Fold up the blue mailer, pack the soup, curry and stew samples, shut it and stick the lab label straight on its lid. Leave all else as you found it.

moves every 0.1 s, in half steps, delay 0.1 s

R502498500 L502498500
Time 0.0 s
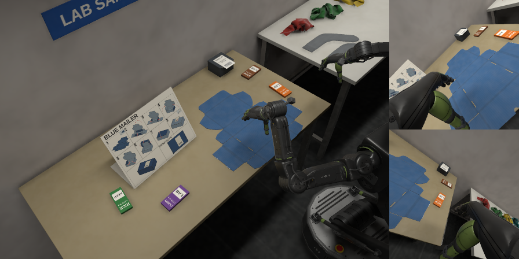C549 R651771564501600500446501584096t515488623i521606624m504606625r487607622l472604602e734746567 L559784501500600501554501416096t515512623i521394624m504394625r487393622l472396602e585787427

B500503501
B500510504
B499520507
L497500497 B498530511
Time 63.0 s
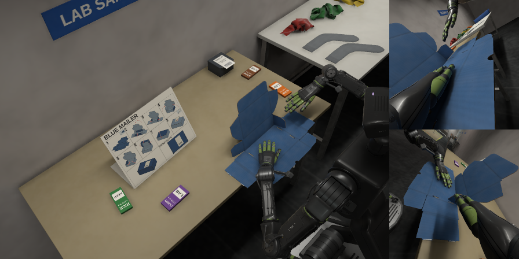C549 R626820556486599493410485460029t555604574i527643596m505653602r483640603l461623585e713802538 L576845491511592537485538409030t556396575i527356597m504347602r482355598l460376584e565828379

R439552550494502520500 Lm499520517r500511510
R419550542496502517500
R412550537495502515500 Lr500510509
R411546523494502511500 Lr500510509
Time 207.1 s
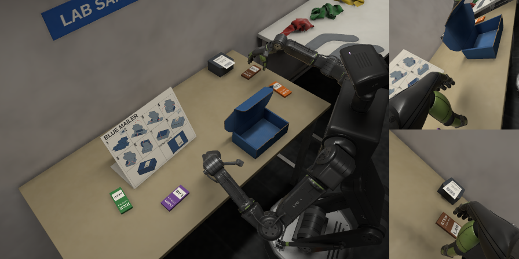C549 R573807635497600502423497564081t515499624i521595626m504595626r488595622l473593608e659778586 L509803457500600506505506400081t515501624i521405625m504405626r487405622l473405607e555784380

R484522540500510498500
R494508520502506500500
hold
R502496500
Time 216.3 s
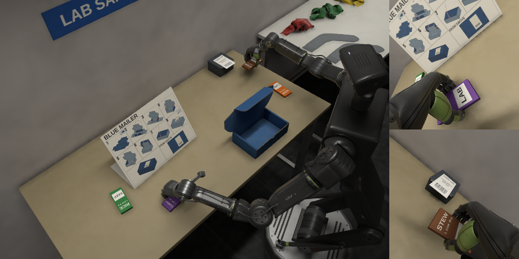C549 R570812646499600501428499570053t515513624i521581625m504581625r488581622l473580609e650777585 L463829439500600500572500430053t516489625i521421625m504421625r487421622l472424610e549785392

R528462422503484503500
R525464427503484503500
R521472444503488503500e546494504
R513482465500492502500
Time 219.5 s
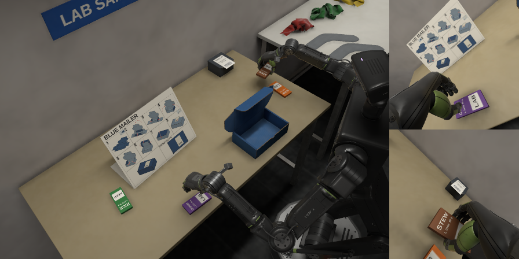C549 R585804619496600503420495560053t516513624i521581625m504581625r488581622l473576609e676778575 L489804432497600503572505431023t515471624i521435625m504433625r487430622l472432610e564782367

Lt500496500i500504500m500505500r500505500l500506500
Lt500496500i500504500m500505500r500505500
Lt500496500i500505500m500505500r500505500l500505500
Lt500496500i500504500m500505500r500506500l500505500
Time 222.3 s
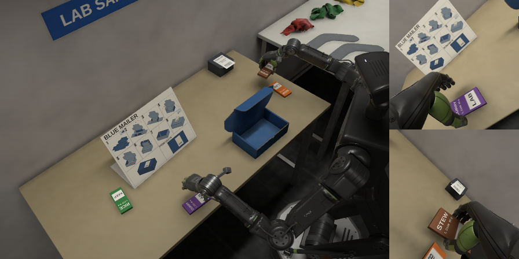C549 R586803617496600503420495560053t516513624i521581625m504581625r488581622l473576609e676778575 L489810433499600501564501423081t515502624i521405626m504406625r488404622l473406607e562783371

L500506500
L500504500500502500500
hold
Rt499519497i500490499
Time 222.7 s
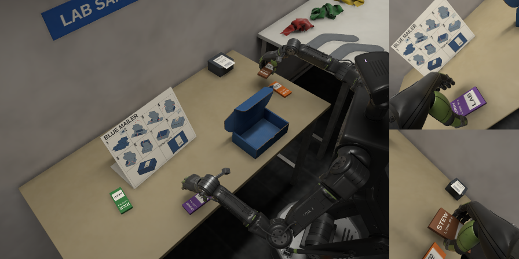C549 R586803617496600503420495560053t516513624i521581625m504581625r488581622l473576609e676778575 L488812433500600500563500422081t515502624i521405626m504406625r488404622l473406607e562783372

hold
hold
L502510498
L502526498
L502542498
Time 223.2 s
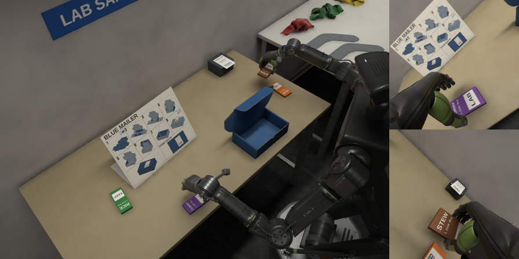C549 R586803617496600503420495560053t515513624i521581625m504581625r488581622l473576609e676778575 L488814433500600500563500422081t515502624i521405626m504406625r488404622l473406607e563784372

L502554500
L502556500
L502548500
L502534498
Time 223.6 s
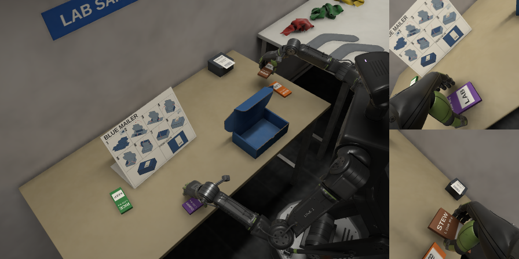C549 R586803617496600503420495560053t515513624i521581625m504581625r488581622l473576609e676778575 L488826433500600500563500422081t515502624i521405626m504406625r488404622l473406607e565788373

L502522498
L502508498
hold
Lm500499500
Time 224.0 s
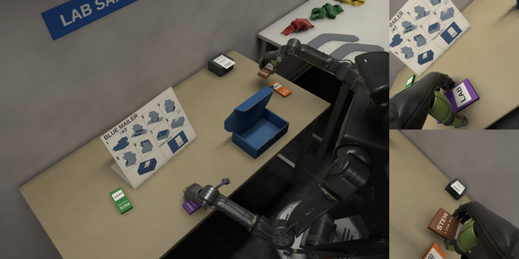C549 R586803617496600503420495560053t515513624i521581625m504581625r488581622l473576609e676778575 L488829433500600500563500422081t515502624i521405626m504405625r488404622l473406607e566789374

hold
Lt500495500i500504500m500505500r500504500l500506502
Rt500521497i500489499m500493498r500497499 L502498500
Lt500495500i500504500m500505500r500504500l500506501
Lt500495500i500504500m500505500r500505500l499501499
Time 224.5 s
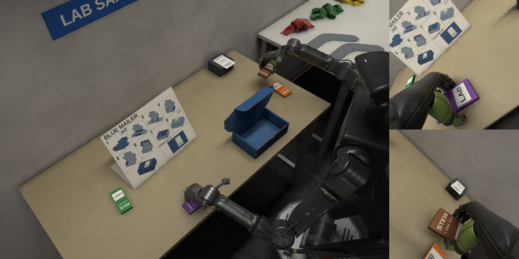C549 R586803617496600503420495560053t515513624i521580625m504581625r488581621l473576609e676778575 L488829433500600500563500422073t515497624i521409626m504410625r488408622l473414610e566789374

Lt500495500i500504500m500505500l499499499
Lt500495500i500504500m500505500r500505500l499497498
Lt500496500i500504500m500505500r500505500l499497498
Lt500496500i500504500m500505500r500505500l499497498
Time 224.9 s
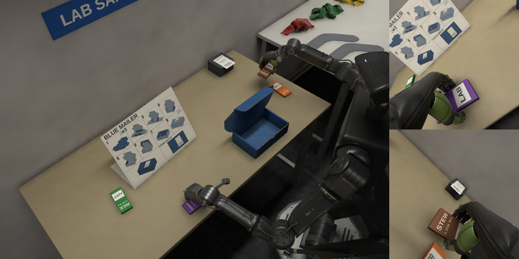C549 R586803617496600503420495560053t515513624i521580625m504581625r488581621l473576609e676778575 L488829433500600500563500422063t515492624i521414625m504415625r488414622l474417611e566789374

Lt500496500i500504500m500505500r500505500l499493498
Lt500496500i500505500m500499500r500505500l499492498
Lt500501500i500505500r500505500
Li500505500r500500499
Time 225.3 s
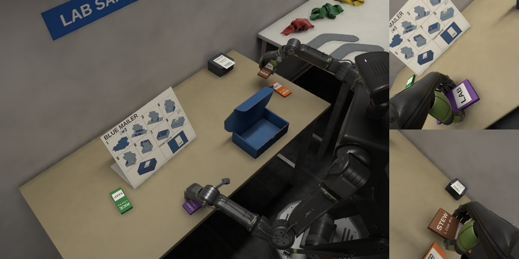C549 R586803617496600503420495560053t515513624i521580625m504581625r488581621l473576609e676778575 L488829433500600500563500422057t515490624i521419626m504417625r488419622l473411609e566789374

Lt500495500i500501500m500502500r500501500
Lt500485499i500504500m500504500
Lt501478497i500508499m500506499r500502500l500501500
Lt501479497i500510499m500505499r500503500
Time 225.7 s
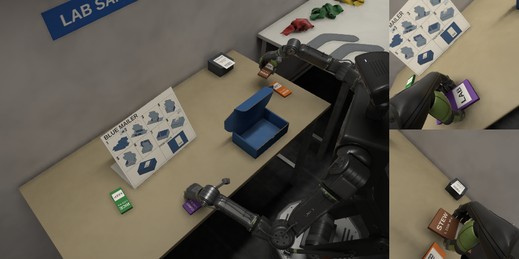C549 R586803617496600503420495560053t515513624i521580625m504581625r488581621l473576609e676778575 L488829433500600500563500422054t516487624i521419626m504419625r488419622l473410609e566789374

Lt501479497i500512499m500507499
R501498496 Ll500502500
R497496488 Lr500504499
R485496468500498500500 Lt500479497
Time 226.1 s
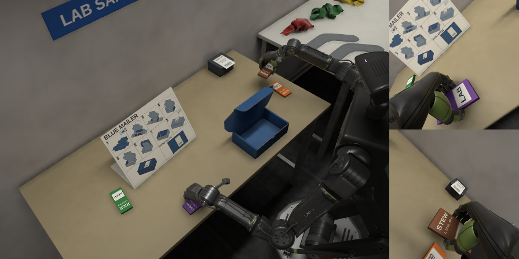C549 R586803617496600503420495560053t515513624i521580625m504581625r488581621l473576609e676778575 L488829433500600500563500422053t516487624i521419626m504419625r487419622l473413609e566789374

R472496445500494500500 Ll500501500
R462498426500494500500 L502500498
R458498419500494500500
R465496434500494502500 Ll500501500
